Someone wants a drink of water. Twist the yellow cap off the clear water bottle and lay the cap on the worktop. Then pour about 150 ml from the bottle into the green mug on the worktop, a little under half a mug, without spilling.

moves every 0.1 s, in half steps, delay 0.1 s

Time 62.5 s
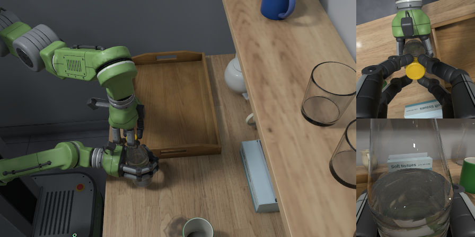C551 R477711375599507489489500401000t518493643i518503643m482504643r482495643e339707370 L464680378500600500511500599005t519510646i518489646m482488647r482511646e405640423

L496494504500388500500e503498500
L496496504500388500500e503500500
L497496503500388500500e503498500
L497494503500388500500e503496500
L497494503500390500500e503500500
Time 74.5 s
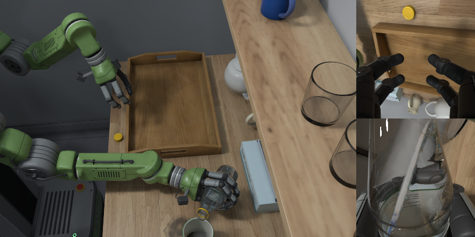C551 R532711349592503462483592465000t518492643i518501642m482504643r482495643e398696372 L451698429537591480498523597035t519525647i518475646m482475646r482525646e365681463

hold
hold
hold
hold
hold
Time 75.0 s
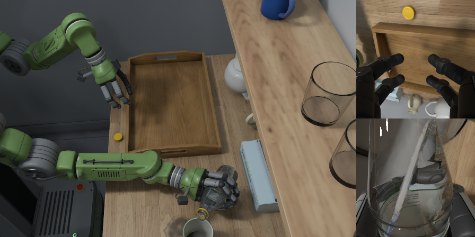C551 R532711349592503462483592465000t518492643i518501642m482504643r482495643e398696372 L451698429537591480498523597035t519525647i518475646m482475646r482525646e365681463

hold
hold
hold
hold
hold
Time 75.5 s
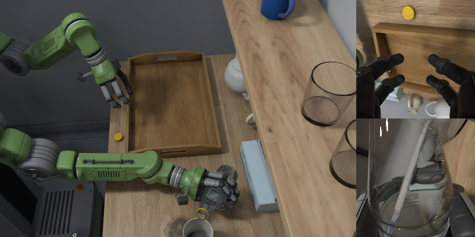C551 R532711349592503462483592465000t518492643i518501642m482504643r482495643e398696372 L451698429537591480498523597035t519525647i518475646m482475646r482525646e365681463

hold
hold
hold
hold
hold
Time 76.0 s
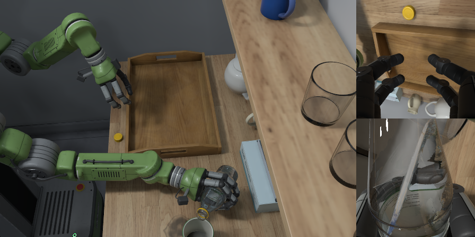C551 R532711349592503462483592465000t518492643i518501642m482504643r482495643e398696372 L451698429537591480498523597035t519525647i518475646m482475646r482525646e365681463

hold
hold
hold
hold
hold
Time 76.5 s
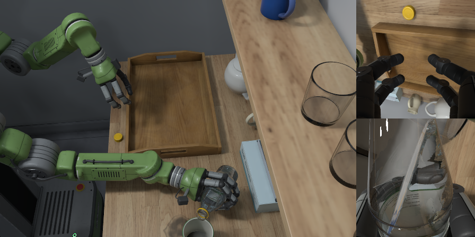C551 R532711349592503462483592465000t518492643i518501642m482504643r482495643e398696372 L451698429537591480498523597035t519525647i518475646m482475646r482525646e365681463

hold
hold
hold
hold
hold
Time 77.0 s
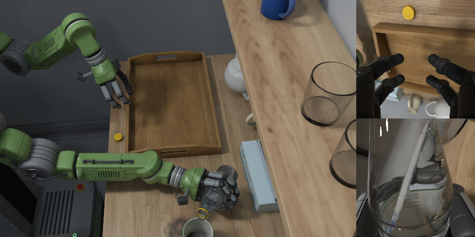C551 R532711349592503462483592465000t518492643i518501642m482504643r482495643e398696372 L451698429537591480498523597035t519525647i518475646m482475646r482525646e365681463

hold
hold
hold
hold
hold
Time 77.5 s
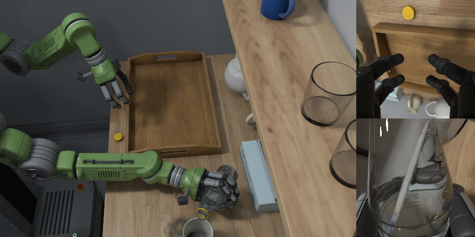C551 R532711349592503462483592465000t518492643i518501642m482504643r482495643e398696372 L451698429537591480498523597035t519525647i518475646m482475646r482525646e365681463

hold
hold
hold
hold
hold
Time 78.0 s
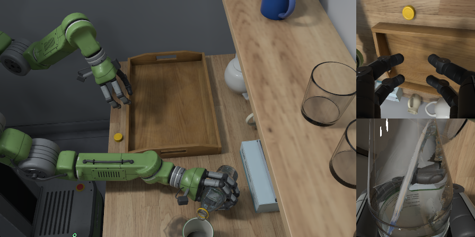C551 R532711349592503462483592465000t518492643i518501642m482504643r482495643e398696372 L451698429537591480498523597035t519525647i518475646m482475646r482525646e365681463

hold
hold
hold
hold
hold
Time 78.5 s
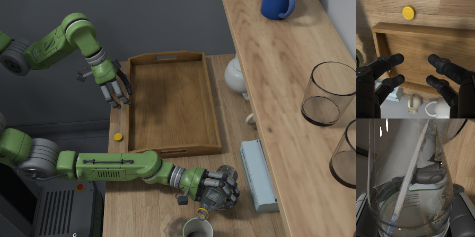C551 R532711349592503462483592465000t518492643i518501642m482504643r482495643e398696372 L451698429537591480498523597035t519525647i518475646m482475646r482525646e365681463

hold
hold
hold
hold
hold
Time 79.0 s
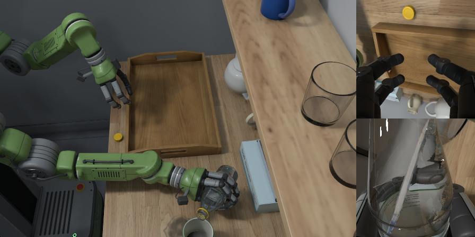C551 R532711349592503462483592465000t518492643i518501642m482504643r482495643e398696372 L451698429537591480498523597035t519525647i518475646m482475646r482525646e365681463

hold
hold
hold
hold
hold
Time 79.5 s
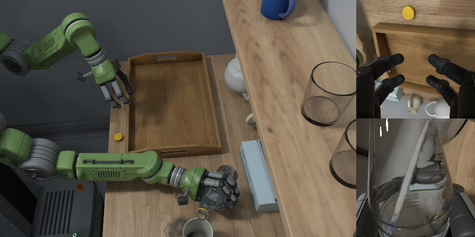C551 R532711349592503462483592465000t518492643i518501642m482504643r482495643e398696372 L451698429537591480498523597035t519525647i518475646m482475646r482525646e365681463

hold
hold
hold
hold
hold
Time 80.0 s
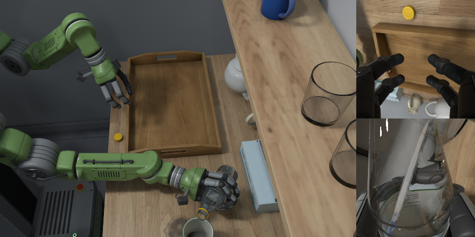C551 R532711349592503462483592465000t518492643i518501642m482504643r482495643e398696372 L451698429537591480498523597035t519525647i518475646m482475646r482525646e365681463

hold
hold
hold
hold
hold
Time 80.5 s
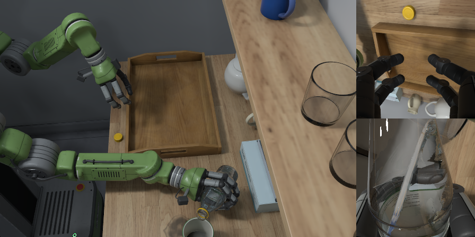C551 R532711349592503462483592465000t518492643i518501642m482504643r482495643e398696372 L451698429537591480498523597035t519525647i518475646m482475646r482525646e365681463

hold
hold
hold
hold
hold
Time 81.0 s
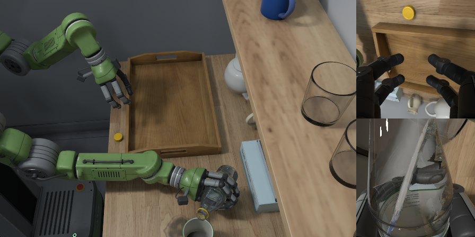C551 R532711349592503462483592465000t518492643i518501642m482504643r482495643e398696372 L451698429537591480498523597035t519525647i518475646m482475646r482525646e365681463

hold
hold
R499494501504500498500
R500492503507500498500
R502490504510500495500
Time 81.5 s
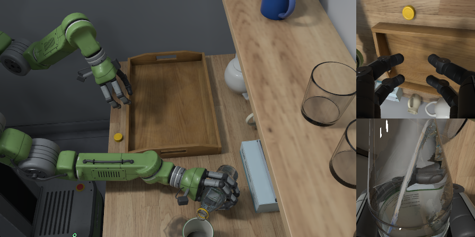C551 R532711349592503462484593467000t518492643i518501642m482504643r482495643e398696372 L451698429537591480498523597035t519525647i518475646m482475646r482525646e365681463

R502488504514500494500
R500488503515500495500
R500488503515500495500
R499490504515500492500
R499488504515500492500
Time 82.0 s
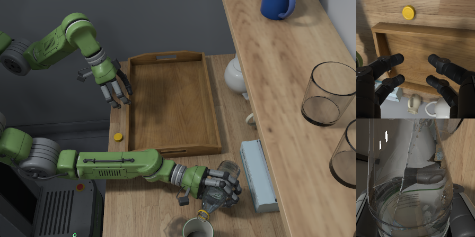C551 R533709349593502462489597478000t518492643i518501642m482504643r482495643e398695372 L451698429537591480498523597035t519525647i518475646m482475646r482525646e365681463

R499490504514500494500
R500490503513500495500
R499494501511500497500
R497494500508500497500
R496494502506500497500
